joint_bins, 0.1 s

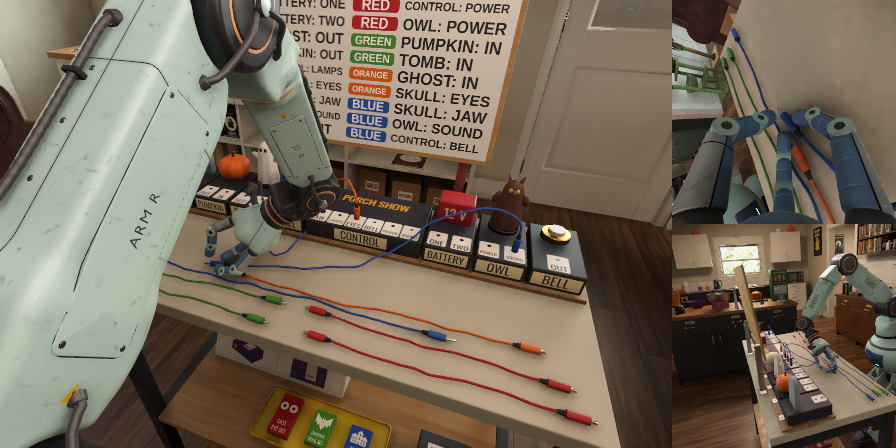R joints -1 35 103 53 63 36, 413 189 22, -22 71 -67, 18 -64 -74, 23, tips 0 -19 147, 17 10 147, -17 10 147. Torso joints 200. Base. Camera -41 -224 491, 77 30 -56, 36 -93 0

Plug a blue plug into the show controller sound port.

128 128 128 128 127 127 41 128 128 128 128 128 128 128 128 128 128 128 128 128
